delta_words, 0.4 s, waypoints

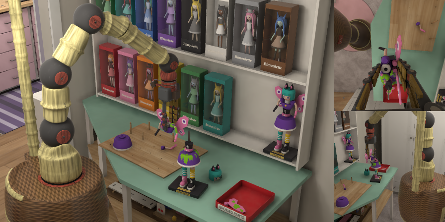R 5 991 1923, 1 100 0, 58 0 82, 49. Base. Camera 2064, 0 44 90, 100 1 0

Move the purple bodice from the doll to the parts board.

R left 59 down 135 away 37 tipaway 1 cw 5 close 4
